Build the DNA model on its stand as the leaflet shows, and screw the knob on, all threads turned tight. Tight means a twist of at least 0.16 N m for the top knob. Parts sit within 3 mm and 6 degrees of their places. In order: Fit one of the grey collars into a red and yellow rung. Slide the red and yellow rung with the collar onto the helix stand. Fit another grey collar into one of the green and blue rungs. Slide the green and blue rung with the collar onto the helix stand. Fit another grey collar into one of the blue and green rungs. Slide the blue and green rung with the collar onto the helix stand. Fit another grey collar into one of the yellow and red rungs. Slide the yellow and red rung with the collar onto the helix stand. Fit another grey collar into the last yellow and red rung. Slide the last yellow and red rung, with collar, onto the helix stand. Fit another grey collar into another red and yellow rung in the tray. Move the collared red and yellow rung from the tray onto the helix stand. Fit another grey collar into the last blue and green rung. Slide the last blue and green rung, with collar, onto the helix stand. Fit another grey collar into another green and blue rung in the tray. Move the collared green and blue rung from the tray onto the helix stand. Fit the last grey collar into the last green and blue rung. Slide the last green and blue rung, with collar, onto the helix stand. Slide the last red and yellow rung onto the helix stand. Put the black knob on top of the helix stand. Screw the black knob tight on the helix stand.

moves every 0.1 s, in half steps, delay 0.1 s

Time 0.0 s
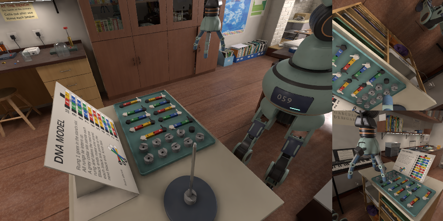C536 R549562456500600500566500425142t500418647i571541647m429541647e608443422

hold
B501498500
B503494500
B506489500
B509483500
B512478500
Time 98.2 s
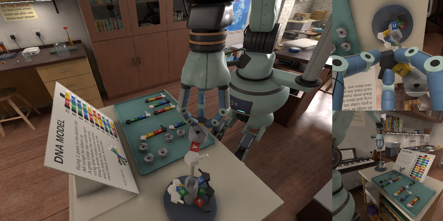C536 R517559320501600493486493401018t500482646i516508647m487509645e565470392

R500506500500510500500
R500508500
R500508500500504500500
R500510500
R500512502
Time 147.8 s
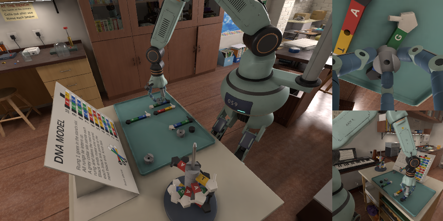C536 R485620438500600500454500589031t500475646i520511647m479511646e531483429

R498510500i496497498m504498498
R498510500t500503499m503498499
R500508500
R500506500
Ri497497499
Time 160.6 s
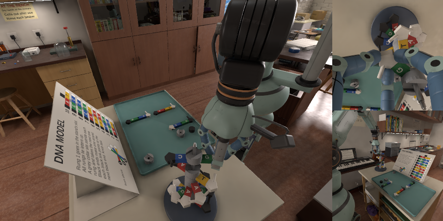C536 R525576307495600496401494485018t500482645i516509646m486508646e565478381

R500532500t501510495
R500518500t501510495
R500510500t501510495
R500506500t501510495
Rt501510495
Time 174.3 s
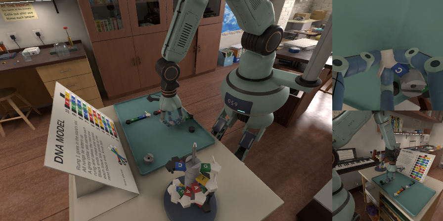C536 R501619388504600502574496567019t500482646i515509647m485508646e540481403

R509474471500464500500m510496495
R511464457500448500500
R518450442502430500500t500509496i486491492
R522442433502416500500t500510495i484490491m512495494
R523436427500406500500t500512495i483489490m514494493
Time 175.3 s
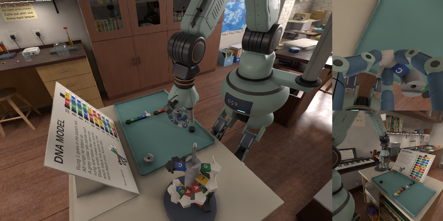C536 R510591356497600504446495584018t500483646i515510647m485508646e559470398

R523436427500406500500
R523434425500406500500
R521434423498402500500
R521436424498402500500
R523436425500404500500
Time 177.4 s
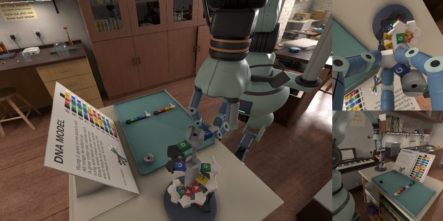C536 R523560314497600495431494427018t500483646i515510647m486508646e567471390

R500512502
R502512502
R502508498
R503504496m514496493
R498502500t499509495i484489490m512497495
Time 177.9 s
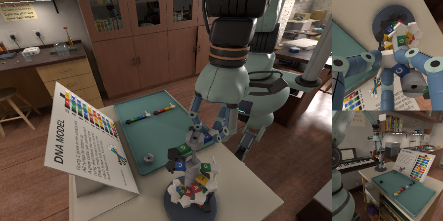C536 R523563314497600495431494427018t500483646i515510647m485508646e567471389

R495502503t499507496i486490492m509499496
R498502500
R501500496
R500500498t499508497i485491492
R497502504
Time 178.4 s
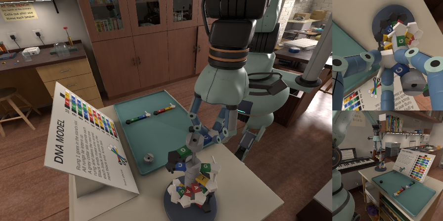C536 R523564314497600495431494427019t500483646i515509647m485508646e567472389

R498502502
R500502498
Rt499509496i484491491m510498496
Ri484490491
hold
Rt499509496
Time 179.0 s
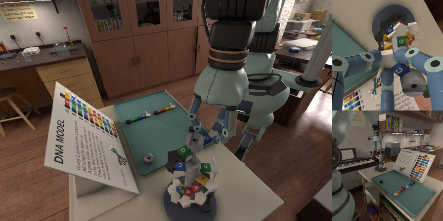C536 R523564314497600495431494427019t500483646i515510647m485508646e567472389

Rt499509496
R500504500
R500510500
R500524500
R500534500
R500542500
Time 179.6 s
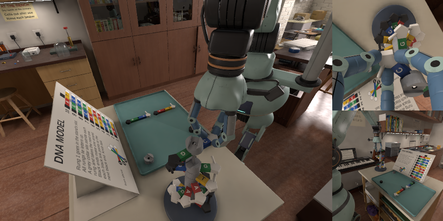C536 R523568314497600495431494427019t500483646i515510647m485508646e566472388

R500546500t499509496i483490490m511498496
R498538500
R498524498t499510496i482489489m512497495
R500514500t499510496m512498495
R500508500t499511495i481489488m513497494
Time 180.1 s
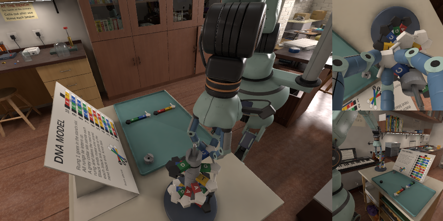C536 R523577314497600495431494427018t500483646i515510647m485508646e565475385

R500504500t499512495i480488488m514497494
Rt499512495
Rt499511495
hold
Rt499509496i485491491m511497495
R498500500t500503499i495497498m504499499
R498498500t500499500i501500500m499501500
Rt500497500i502502500m497502500
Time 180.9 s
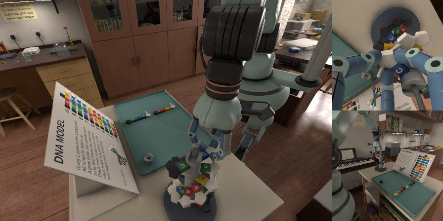C536 R523578314497600495431494427019t500483646i516510647m485508646e565475385

R500496500t500495500i504502500m495503500
R500492500t500487500i510506499m489507500
R502484500t500489500i509505500
R507474505t500493500i506503500
R510466512500496498500m498501500
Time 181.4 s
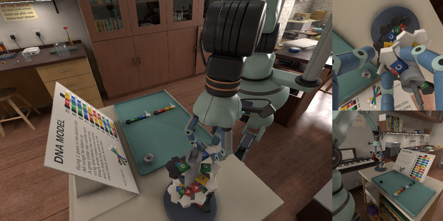C536 R523576314497600495431494427040t500471647i524515646m476514646e565474386

R502464525502484498500
R488472534502468500500
R464492543502452500500
R444516545502438498500
R432542541504434499500
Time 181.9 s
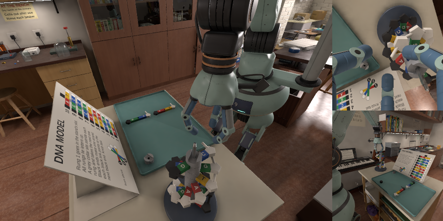C536 R521569322498600495450495414044t500469647i526515647m474515646e566470392

R426560538504434501500
R429574536502436502500
R431580535502438502500
R431582535502438502500
R431582533502440502500
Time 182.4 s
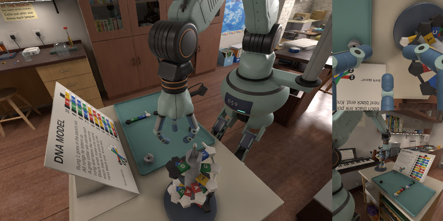C536 R501586333501600497509497400044t500469647i526515647m474515646e553479389

R431582533502440502500
R433582535502440502500
R440576530501448504500
R451570524501458504500
R465558516502470502500
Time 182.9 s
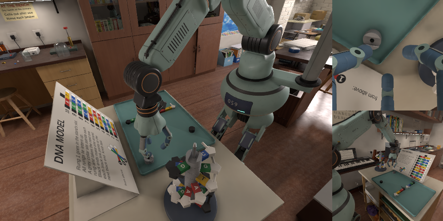C536 R483608342501600499560499420044t500469647i526515647m474515646e539494387

R478542508500482502500
R491524505500492502500
R500514502500498502500
hold
hold
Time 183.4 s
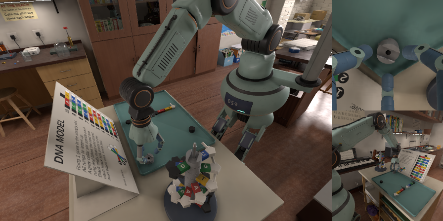C536 R478618345500600500572500431044t500469647i526515647m474515646e534502386

hold
R500506500
R500512500
R500518500
R500524500
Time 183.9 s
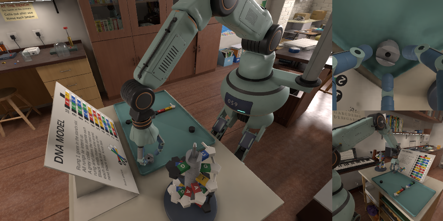C536 R478620345500600500572500431044t500469647i526515647m474515646e534503386

R498522500500498500500
R498516500
R500508500
hold
hold
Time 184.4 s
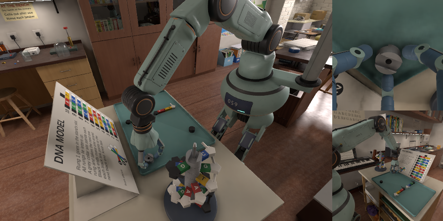C536 R478625345500600500573500431044t500469647i526515647m474515646e533506385

Rt500505500i496497500m503498501
hold
Rt500505500i496497500m504498500
Rt500505500i496497500m505497500
Rt500505500i495497500m505497500
Rt500505500m505497500
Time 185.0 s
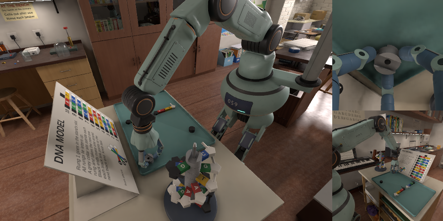C536 R478625345500600500573500431034t500475647i522512647m478513647e533506385

Rt500502499i496498498m504498498
Rt500504498i494497497m506497497
R500496500
R500488500
R499480508500506500500
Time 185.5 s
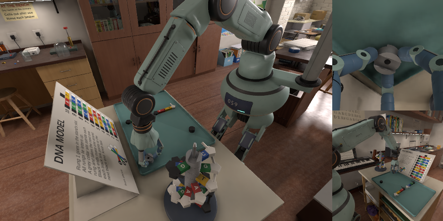C536 R478624345500600500573500431031t500477647i521512647m479512647e533506385

R495472519500512500500
R487470538500524500500
R481476562500540500500
R476484581500552500500
R472494595500562500500
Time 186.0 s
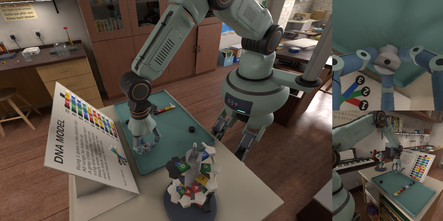C536 R475618353500600500558500419031t500477647i521512647m479512647e533499390

R468500606500568500500
R467500608500568500500
R468500606500568498500
R468500606502568498500
R468502602502564500500
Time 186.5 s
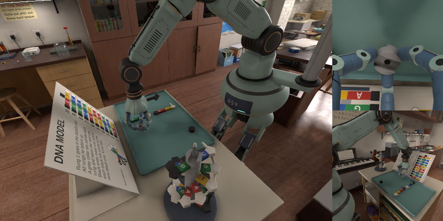C536 R466617384500600500493500400031t500477647i521512647m479512647e528495403

R471504598500562500500
R476508581500552500500
R482512560502538500500
R488512536502524500500
R495510517500512500500
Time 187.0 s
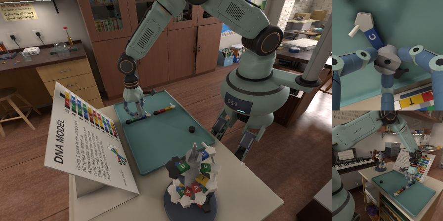C536 R459619406500600500447500415031t500477647i521512647m479512647e523496415

R499508506
hold
hold
hold
R500504498
R500508498
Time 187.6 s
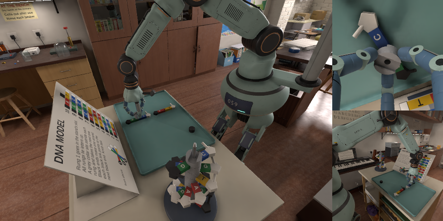C536 R459620408500600500445500417031t500477647i521512647m479512647e522497416

R500512498
R500512500
R500508502
R499504506
R496502510
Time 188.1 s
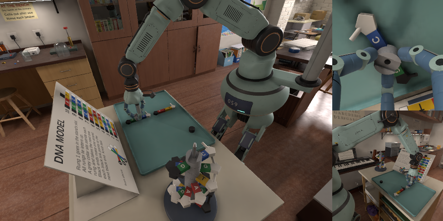C536 R459623407500600500445500417031t500477647i521512647m479512647e522499415

R494502511
R494500511
R497500508
R497500504
hold
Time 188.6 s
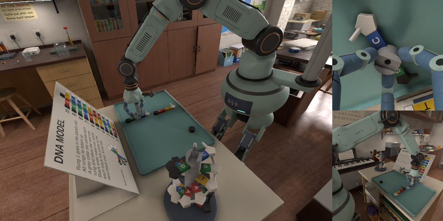C536 R458623410500600500445500417031t500477647i521512647m479512647e521500417

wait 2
Rt500502499i497498499m503498499
Rt500501500i499500500m501500500
Rt500498500i502501500m498501500
Rt500496500i503502500m497502500
R500502500
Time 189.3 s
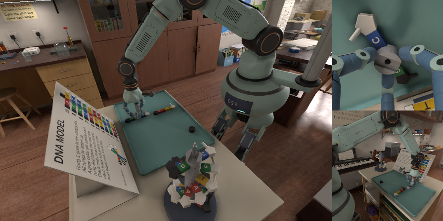C536 R457623410500600500445500417034t500475647i522513647m478513647e521500417

hold
hold
hold
R500496500
R500488500
R504480503500502502500
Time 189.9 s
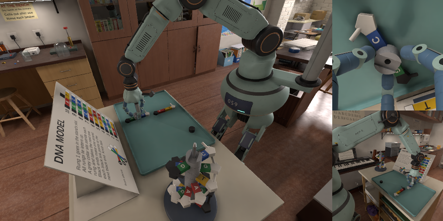C536 R457623410500600500445500417039t500472647i524514647m476514647e521500417

R511474506500508502500
R524476512500516502500
R537484521497526504500
R543498524497528504500
R539514521498524502500
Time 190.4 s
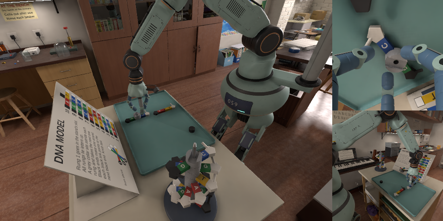C536 R464617413497600499433497426039t500472647i524514647m476514647e525492418

R528528513498518502500
R513536506500510502500
R506534503
R504526501
R502516500
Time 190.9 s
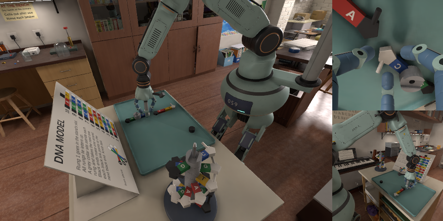C536 R469624416496600498425496434039t500472647i524514647m476514647e525492419

hold
hold
Rt500505500i495497500m505497500
hold
Rt500505500i495497500m505497500
Rt500505500i495497500m505497500
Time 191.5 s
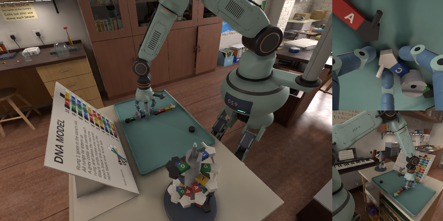C536 R469626416496600499425496433032t500476647i521512647m479512647e524493419

Rt500505500i495497500m505497500
Rt500505500i495497500m505497500
Rt500505500i494497500m505497500
Rt500504498i494497497m505497497
Rt500508496i488493493m511494494
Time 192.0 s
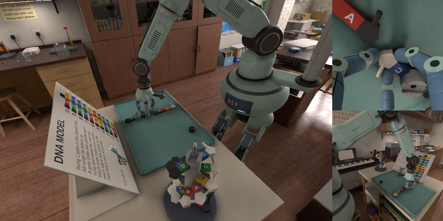C536 R469626416496600499426496433022t500480647i516509648m484509648e524493419

Rt500513493i483490489m517491490
hold
R500494500i483490490m516493491
R500486500
R500478500
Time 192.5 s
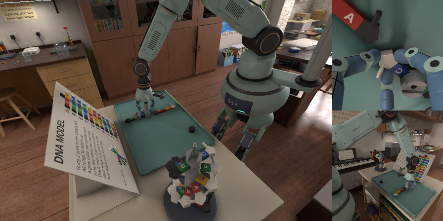C536 R469626416496600499426496433018t500482646i515509647m486507646e525493419

R500474500i484489490
R500478500
R500484500
R500490500
hold
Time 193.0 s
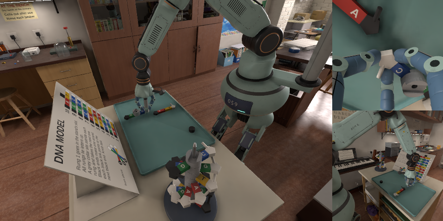C536 R469620416496600498426496433018t500482646i516509647m486507646e527489419

hold
Rm515494492
hold
R503494492500498500500
R509488481500496500500
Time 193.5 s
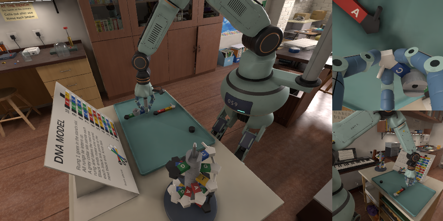C536 R469620416496600499426496433018t500482646i516509647m486508646e527489419

R518478467500494500500
R525468451498490500500
R532456434498486500500
R538448423500484500500
R543442414500482498500
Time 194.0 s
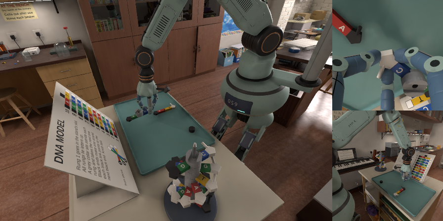C536 R475611403496600498432495427018t500482646i516509647m486508646e534483415

R544442412498482498500
R544442412498482498500
R544442410498482500500
R544440410498482500500
R546442412498482498500
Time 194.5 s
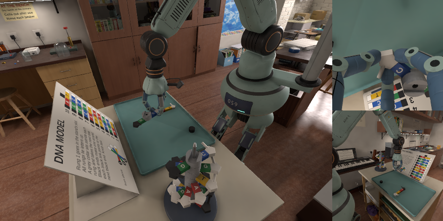C536 R487595378496600497446495416018t500482646i516509647m486508646e548473407

R544442412498482498500
R544442412498482498500
R544442412498482498500i483489489m515495492
R542440410498480500500
R542440410498480500500
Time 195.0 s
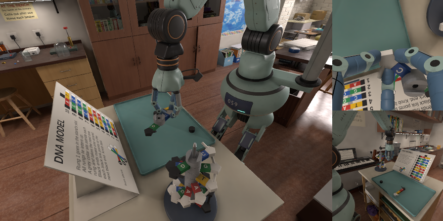C536 R500578354498600496461495408018t500482646i516509647m487508646e558468403

R544442412498482498500
R543444414498482498500
R541446416498482498500
R538454423500484498500
R532464434500488500500
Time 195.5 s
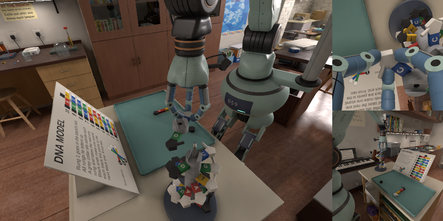C536 R512563330500600495478495403018t500483646i517509647m487509646e564468397

R525476450498490500500
R518488465498492500500
R507498481
R501502492
Rt501511495i482489489m513494493
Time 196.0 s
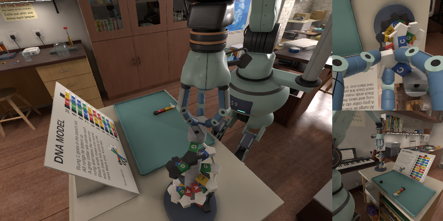C536 R517559319500600495485495401018t500483646i517509647m487509646e565471391

hold
hold
R500504502498504500500
R500508502498508500500
R502510500500508500500
R502510500
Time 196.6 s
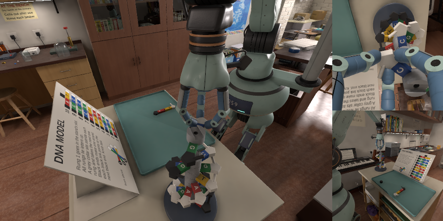C536 R516560319500600494482494402018t500482646i516509647m487508646e565471392

R500510500
R498512500
R500512502
R499512504
R502508500t501511495i481490489m512494493
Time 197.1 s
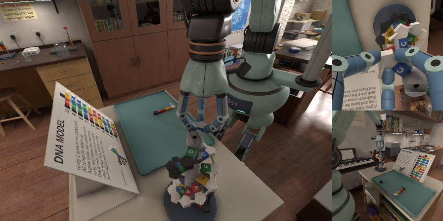C536 R517562319500600495480495402018t500482646i516509647m487508646e564471391

R504504499
R500502498
R496502501
R498502500
R503500496
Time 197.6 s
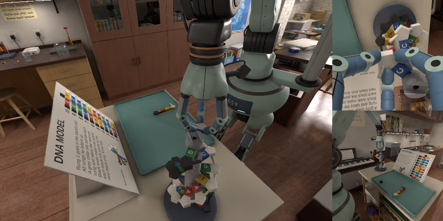C536 R517564320500600494480495402018t500482646i516509646m487508646e564472391

R500502498t501511495m512494494
R496502501t501511495
Rt501511495
R500502500t501511495
R502502500t501511495
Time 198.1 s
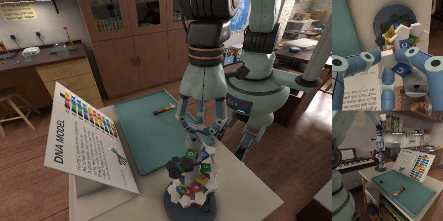C536 R516564319500600494480495402018t500483646i516509646m487509646e564472390

Rt501511495
Rt501511495
Rt501511495
R500500500t501511495
R500502500500502500500t501511495
R500506500t501511495
R500510500t501511495
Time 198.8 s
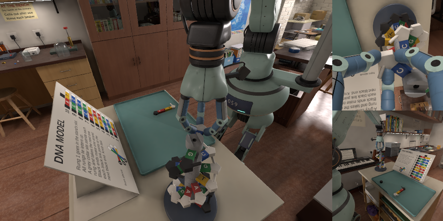C536 R517565319500600494480495402018t500483646i516509646m486508646e564472390

R500514500t501511495
R500514500t501511495
R498514500t501511495m512495494
R498510500t501511495
R500508500t501511495
